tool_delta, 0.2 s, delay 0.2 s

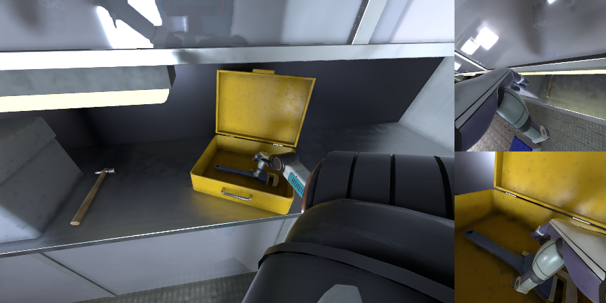R 134 583 594, -45 88 14, 15 -8 99, 92, tips 15 -5 122, 21 101 120, 4 102 123, -13 99 120, -28 100 99. L -285 20 230, 0 100 0, 80 0 -60, 93, tips 15 10 122, 21 -103 119, 4 -105 123, -13 -106 119, -28 -102 98. Camera 665, 0 63 77, 100 0 0

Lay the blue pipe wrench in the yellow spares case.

R540472426500500500501t500495500i501502499m500503500r500507500l500500500 L500500500500500500500
